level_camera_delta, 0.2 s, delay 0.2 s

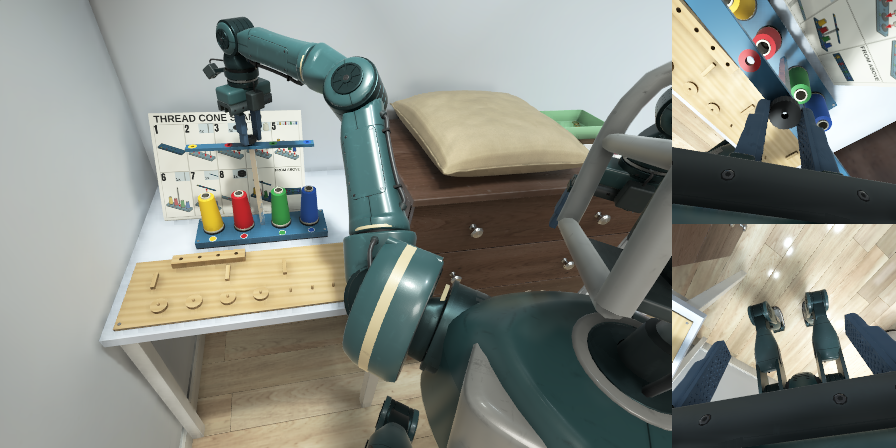R 446 353 400, 0 100 0, 87 0 -50, 110. L -185 365 713, 0 100 -1, 64 1 77, 27. Base. Camera 1417, 3 66 75, 100 -4 0

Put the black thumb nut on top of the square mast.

R500500500 L499499500501609500494 B500500500
